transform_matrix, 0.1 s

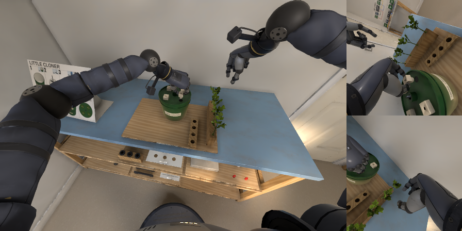R 547 -269 306, 0 0 -100, 100 -1 0, 18, tips 15 23 124, 15 70 125, 6 44 74, -10 40 66, -22 39 60. L 602 -84 197, 43 -15 -89, 28 96 -2, 9, tips 15 -29 124, 15 -62 125, 6 -45 62, -10 -43 56, -22 -42 51. Camera 129 -6 563, 67 -5 -74, -8 -100 0
right matrix: 0.011 1.000 0.001 0.547 1.000 -0.011 -0.003 -0.269 -0.003 0.001 -1.000 0.306; gripper: 0.018; thumb: 0.015 0.023 0.124; index: 0.015 0.070 0.125; middle: 0.006 0.044 0.074; ring: -0.010 0.040 0.066; little: -0.022 0.039 0.060
left matrix: -0.859 0.280 0.430 0.602 0.240 0.960 -0.145 -0.084 -0.453 -0.022 -0.891 0.197; gripper: 0.009; thumb: 0.015 -0.029 0.124; index: 0.015 -0.062 0.125; middle: 0.006 -0.045 0.062; ring: -0.010 -0.043 0.056; little: -0.022 -0.042 0.051

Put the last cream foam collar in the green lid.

right thumb: 0.015 0.024 0.124; index: 0.015 0.069 0.125; little: -0.022 0.040 0.059
left matrix: -0.863 0.263 0.432 0.601 0.225 0.965 -0.138 -0.083 -0.453 -0.022 -0.891 0.195; gripper: 0.000; thumb: 0.016 -0.041 0.120; index: 0.017 -0.050 0.122; little: -0.021 -0.041 0.052
